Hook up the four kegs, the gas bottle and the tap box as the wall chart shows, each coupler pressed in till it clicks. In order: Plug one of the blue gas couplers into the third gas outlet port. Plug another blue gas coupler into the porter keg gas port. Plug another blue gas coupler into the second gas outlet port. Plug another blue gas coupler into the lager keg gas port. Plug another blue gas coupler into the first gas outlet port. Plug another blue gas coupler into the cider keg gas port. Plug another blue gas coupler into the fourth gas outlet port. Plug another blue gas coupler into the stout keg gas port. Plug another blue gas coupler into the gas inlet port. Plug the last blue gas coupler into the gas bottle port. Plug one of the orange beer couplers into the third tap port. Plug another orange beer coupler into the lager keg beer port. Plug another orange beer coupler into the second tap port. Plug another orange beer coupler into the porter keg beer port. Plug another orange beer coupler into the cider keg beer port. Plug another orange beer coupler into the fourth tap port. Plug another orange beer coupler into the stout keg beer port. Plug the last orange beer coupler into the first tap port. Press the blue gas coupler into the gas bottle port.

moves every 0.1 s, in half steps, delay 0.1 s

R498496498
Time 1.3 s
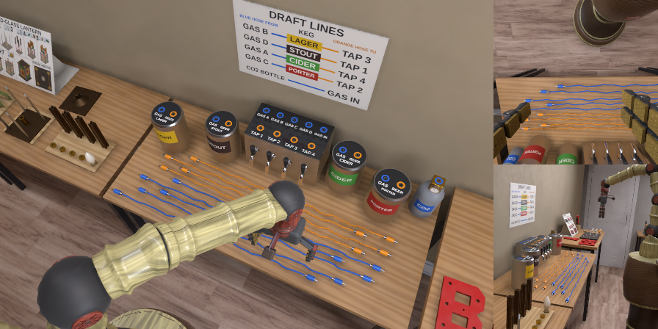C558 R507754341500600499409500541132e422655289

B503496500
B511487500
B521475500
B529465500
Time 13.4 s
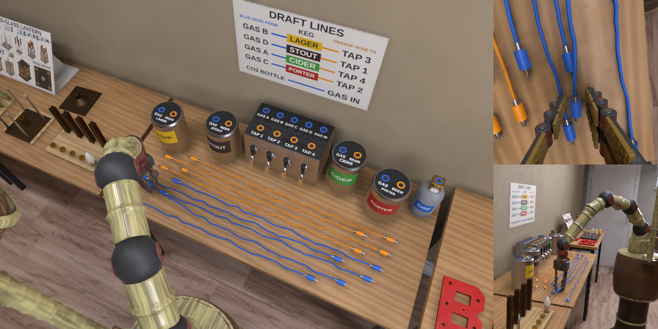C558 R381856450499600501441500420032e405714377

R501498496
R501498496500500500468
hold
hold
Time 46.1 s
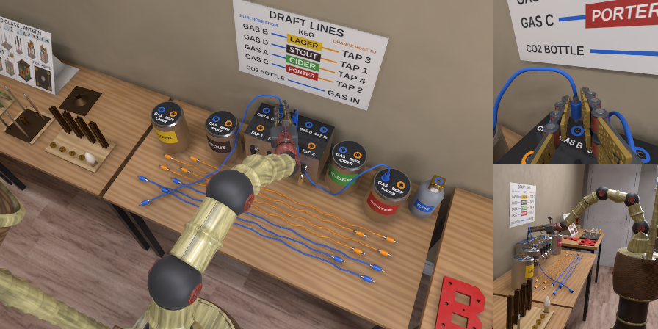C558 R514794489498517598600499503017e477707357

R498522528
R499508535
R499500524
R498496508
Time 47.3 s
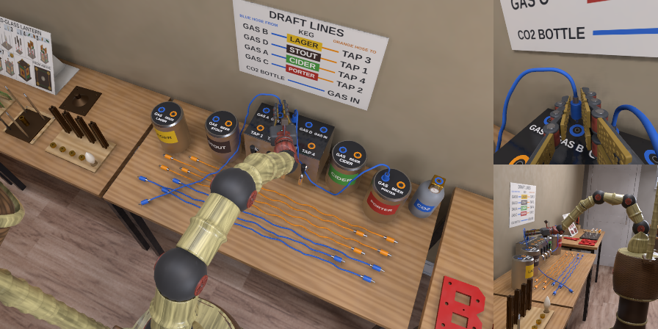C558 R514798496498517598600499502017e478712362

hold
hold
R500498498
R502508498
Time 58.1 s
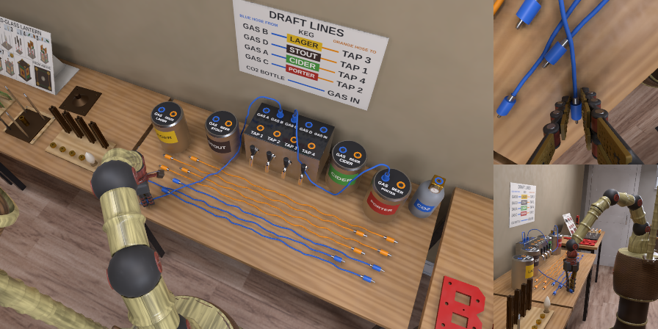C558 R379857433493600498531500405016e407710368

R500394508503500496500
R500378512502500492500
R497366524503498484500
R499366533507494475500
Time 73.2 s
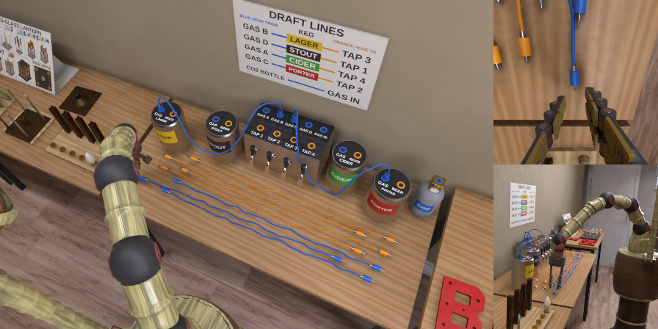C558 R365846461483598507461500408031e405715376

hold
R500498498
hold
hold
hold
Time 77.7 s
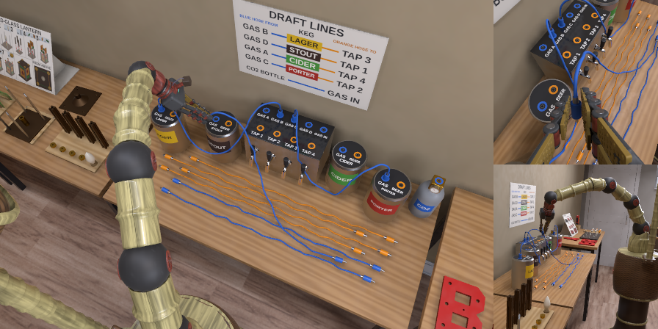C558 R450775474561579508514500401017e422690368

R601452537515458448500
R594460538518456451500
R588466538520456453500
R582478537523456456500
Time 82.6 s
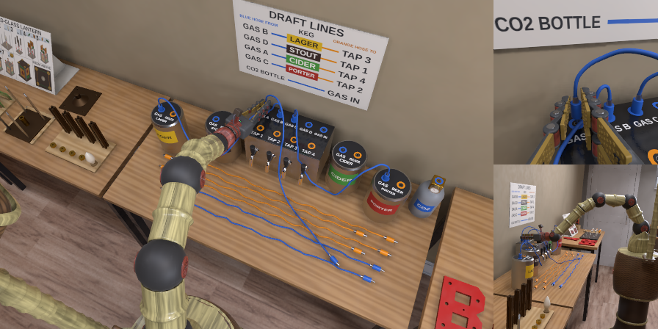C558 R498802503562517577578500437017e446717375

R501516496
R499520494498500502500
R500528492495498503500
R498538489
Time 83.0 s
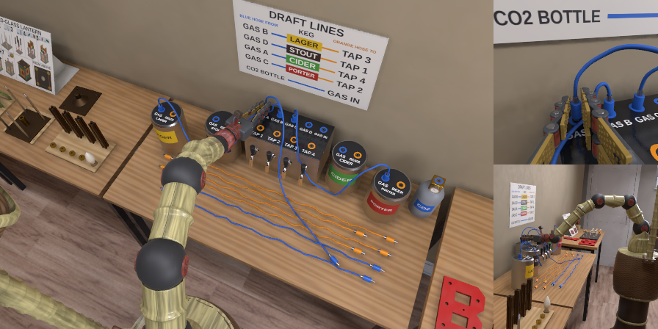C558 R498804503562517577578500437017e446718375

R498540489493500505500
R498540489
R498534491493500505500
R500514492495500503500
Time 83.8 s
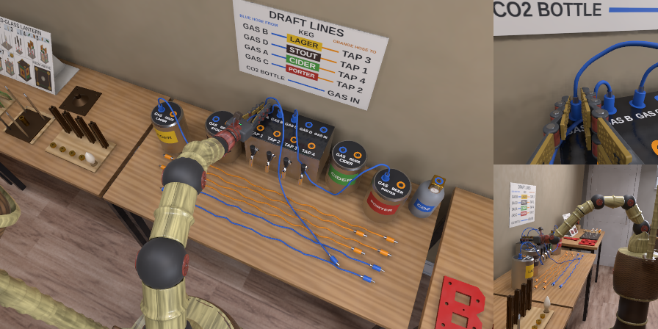C558 R498806503562517577578499437017e446720376

R501498496502500502511
hold
hold
R501498496
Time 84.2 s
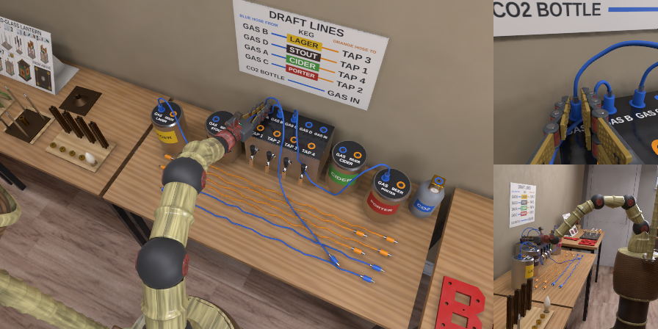C558 R498806503562517577578500437018e446720376

hold
hold
hold
hold
R483492472500500500504
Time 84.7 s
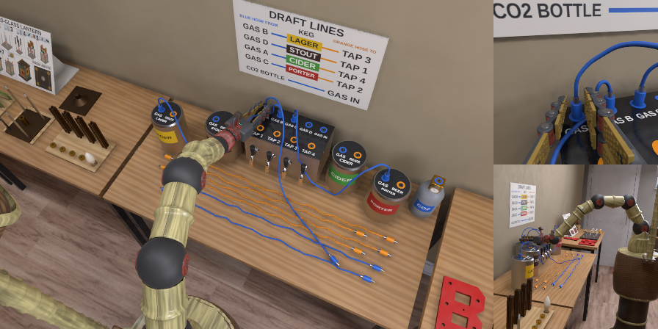C558 R498806503562517577578500437028e446720376

R462482445498500502500
R443466417495506505500
R440452402490518510500
R451450402484536517500
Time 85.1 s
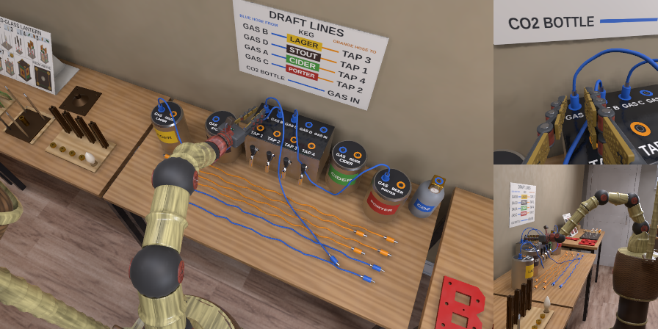C558 R490801491563519575576500435028e442711370

R463452409481552523500
R476456418483562525500
R488464418484568529500
R498466418487574532500
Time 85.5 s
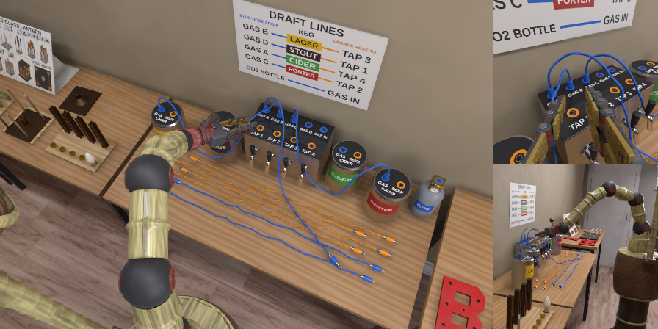C558 R483792473581538545548501412032e432696363

R505466413491580535500
R512470411494584538500
R520474412501584537500
R526478413505584536500
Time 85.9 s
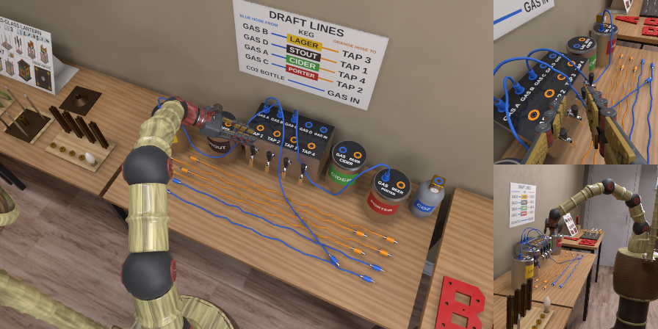C558 R486786453578562490486502401032e433692367

R534480411509586535500
R542482413514586531500
R548486414519586528500
R552490415521586525500
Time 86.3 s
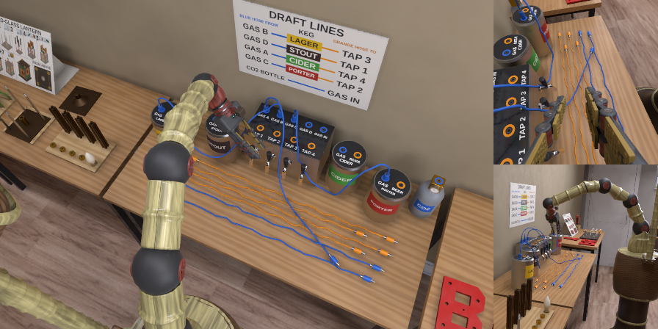C558 R492784438550578461437502422032e443691367

R556490417527586520500
R560494418527586516500
R563496419528586512500
R565502419529586506500
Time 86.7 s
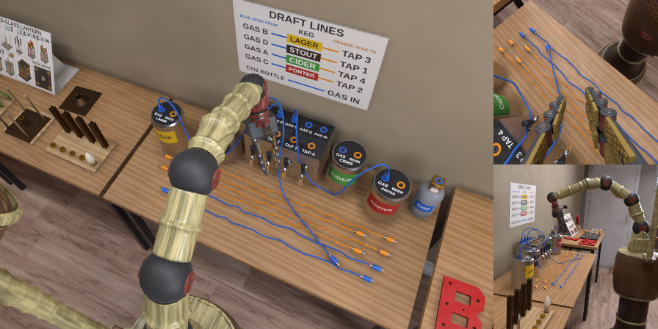C558 R506783419509591460402501481032e462684355

R567504422531584500500
R569506424529584496500
R571508425526584493500
R572514427523584488500
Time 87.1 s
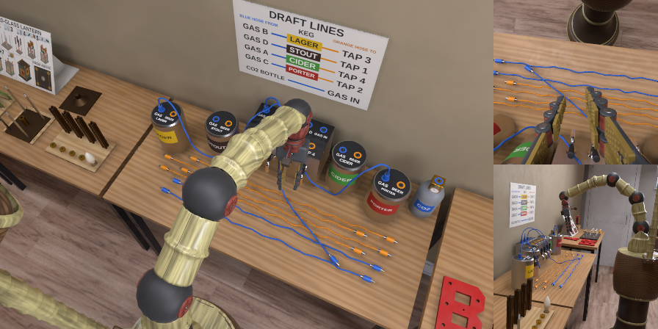C558 R520785403492598481410501543032e470676337

R572518429522584484500
R572520429518586481500
R569524430514586480500
R569528432510586480500
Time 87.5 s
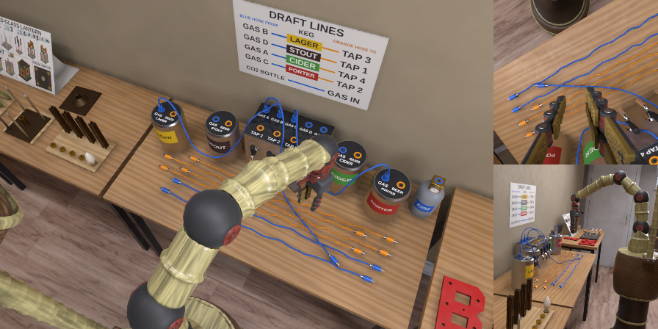C558 R534790390496600497446500584032e472672326

R566534436504586478500
R561542439502586480500
R556548444498586481500
R552558447497586483500
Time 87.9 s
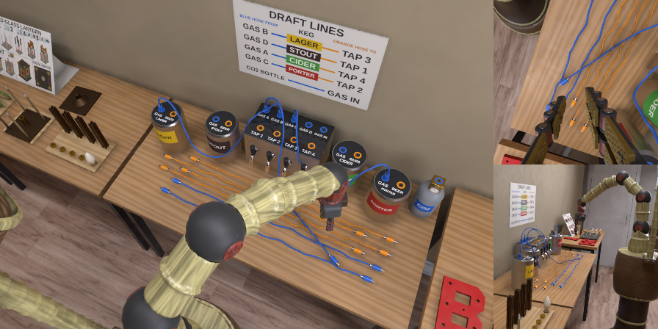C558 R548798377509600499507500600032e473672320

R548570453496588489500
R542584455497586495500
R534606462498580498500
R526622471498566498500
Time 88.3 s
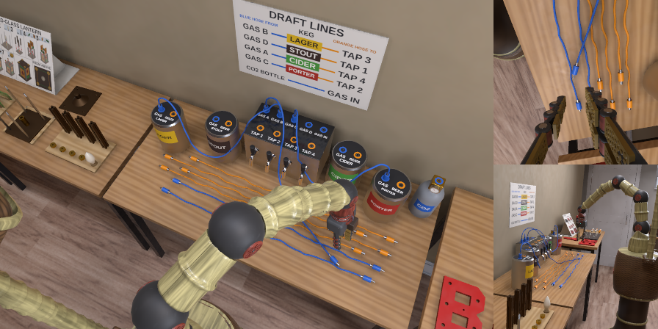C558 R559818367511599489570500571032e486683325

R514626480498538500500
R506614491
R499594496
R496566499
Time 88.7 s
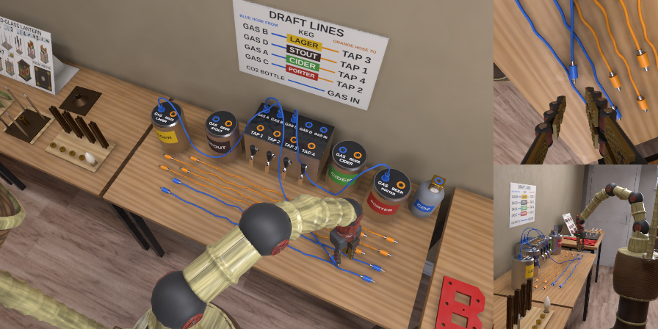C558 R561840364508599486582502558032e495695330

R496532501
hold
hold
hold
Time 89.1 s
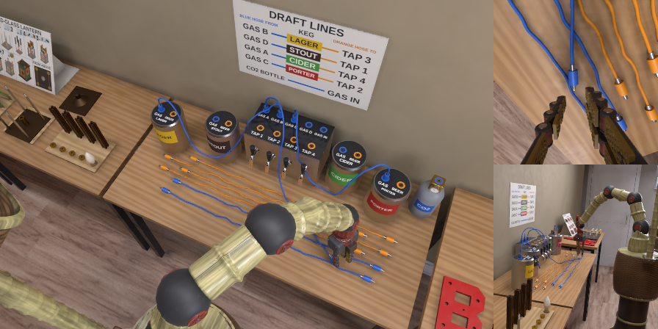C558 R561847364509599487581501559032e498700332

R498498500
hold
hold
R496496501
hold
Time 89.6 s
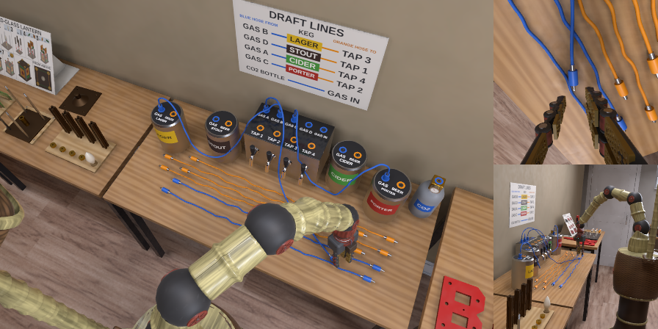C558 R561847364509599487581501559032e498700332

hold
hold
R491506506500498498496
R485516515
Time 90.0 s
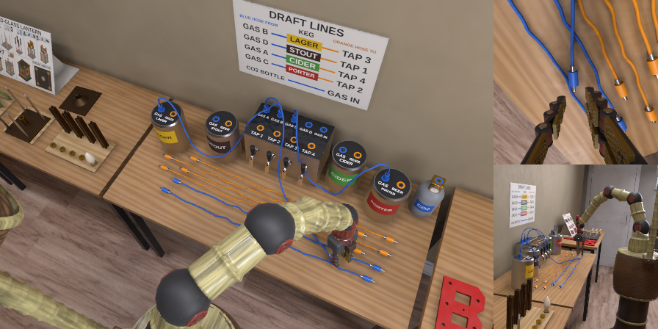C558 R561847364509599487581501559032e498700333

R480522520500496500500
R479522522502496500500
R480524520
R483522515
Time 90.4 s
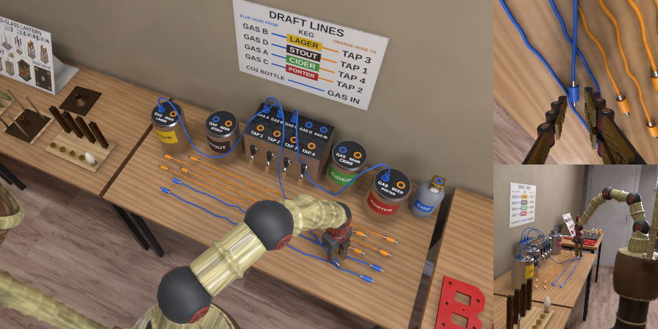C558 R557852369509599487579500561028e498703336

R487518512
R490514510
R493510507
R495504503
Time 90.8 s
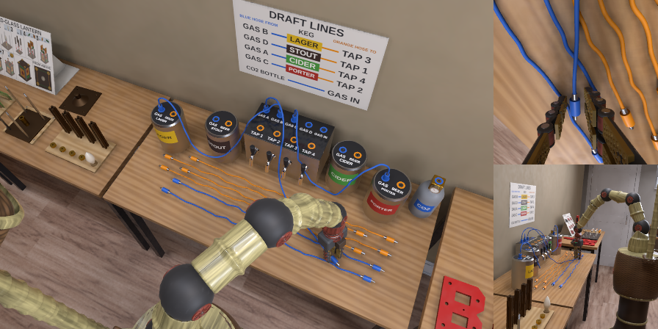C558 R555857371509599488579500561028e498706338

R496502499
R496502499500500500472
hold
hold
hold
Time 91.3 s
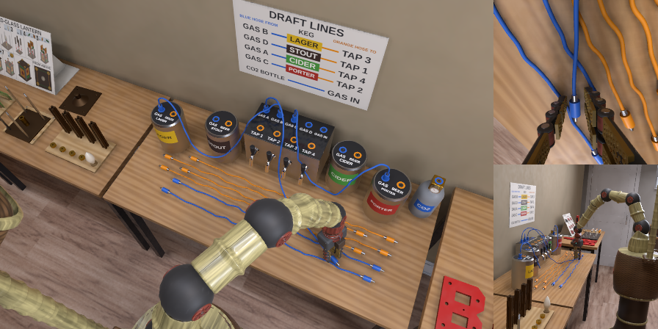C558 R555857372510599488579500561028e498706339

hold
hold
hold
hold
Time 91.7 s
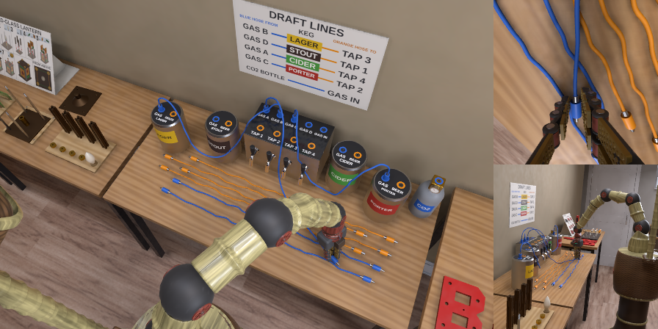C558 R555857372509599487579500561017e498707339

hold
hold
R498468500
R499432504
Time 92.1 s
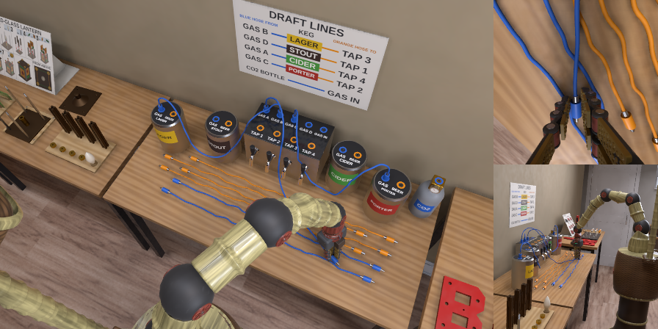C558 R555857372509599487579500561017e498707339

R500394510502500500500
R497374516504500503500
R497364526509502508500
R499362536514504513500
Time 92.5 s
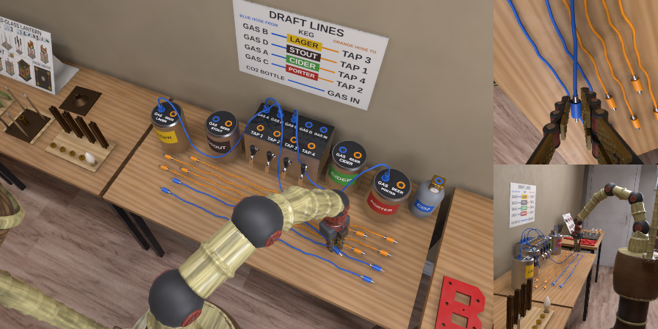C558 R555832375508599491579499561017e490691333

R503364546521508519500
R503364554528512522500
R503368564536516524500
R502372570543522527500
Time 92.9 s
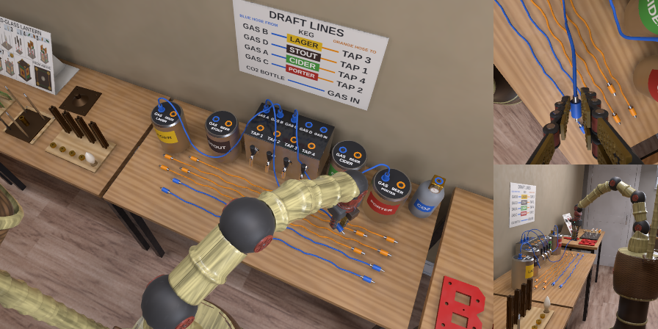C558 R556805387495599510584499554017e487681326

R503380576549526528500
R506388579554528527500
R508400581556528524500
R508412579559530520500
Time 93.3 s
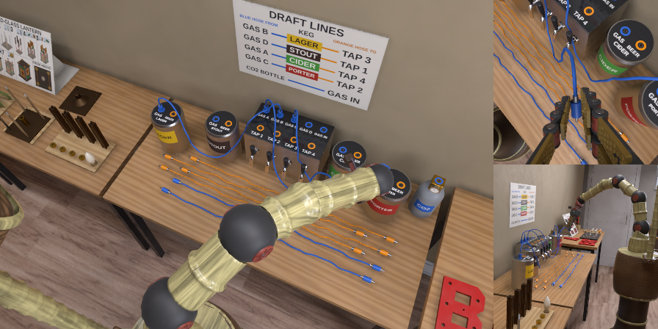C558 R557785401483590541592500538017e488678322

R511422578560532516500
R509432575560534514500
R511444574559534510500
R514456572560534506500
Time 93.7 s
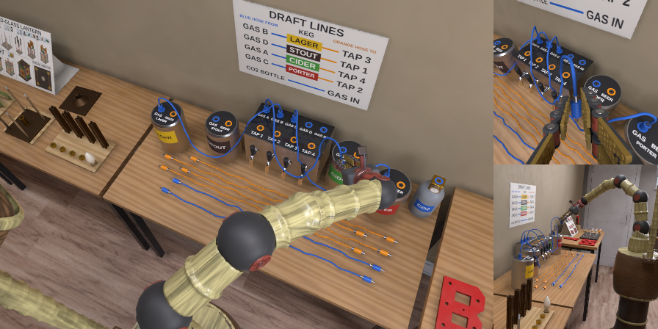C558 R559770418488563577599499516017e487678318

R516466573559536502500
R516482571556540497500
R518508573548542495500
R518538573540542494500
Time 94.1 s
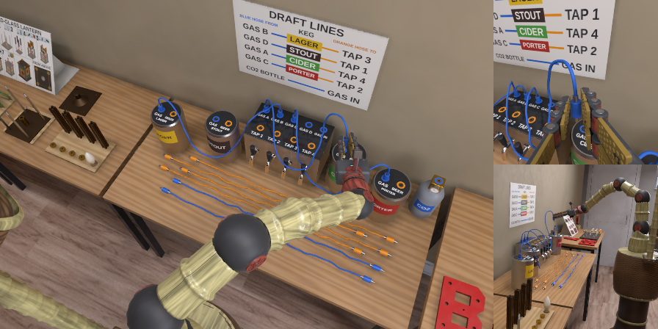C558 R563765433510528595599498490017e484683319

R515584558524532495500
R510618539511518498500
R505622517
R501608504
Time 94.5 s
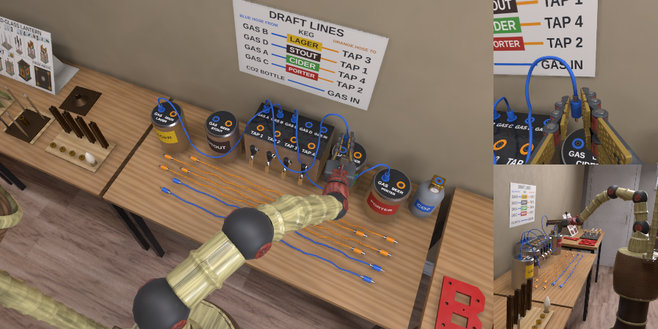C558 R566784445528514595596499472017e487699329

R501578506
R502548519
R506522532
R507508534
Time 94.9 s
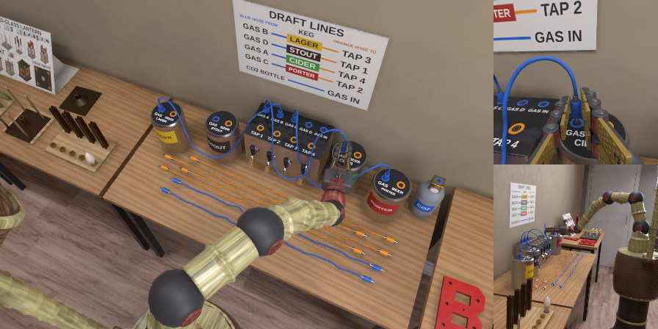C558 R567799448528514595596499472017e493711336

R503498523
hold
Re483526492
R496496497
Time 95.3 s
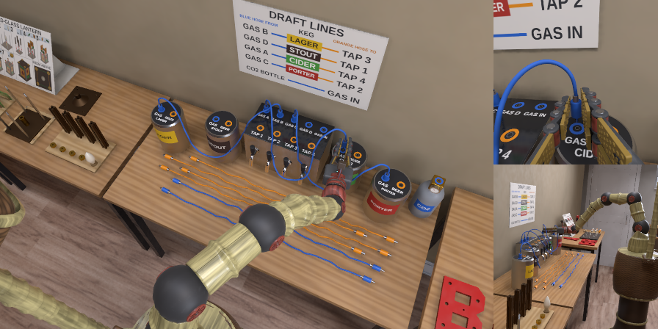C558 R568799452528514595596499472017e493715338

hold
hold
Re492516498
hold
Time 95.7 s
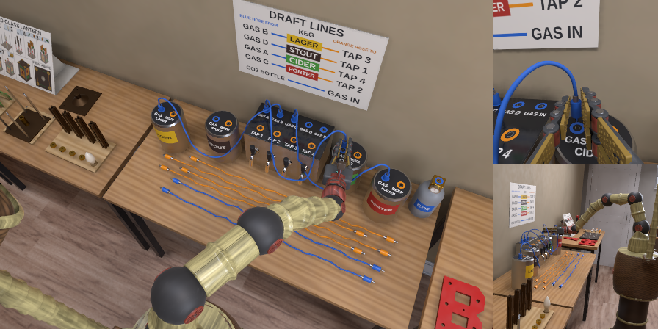C558 R568800453528514595596499472017e493716338

R496504497
R498512498
R500516498
R500514498
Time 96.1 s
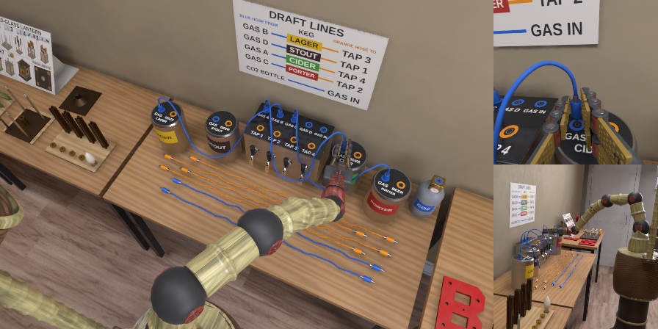C558 R568802452528514595596499472017e493718338

R496514497500502500500
R495516497
R495524497498500502500
R495528495493500503500
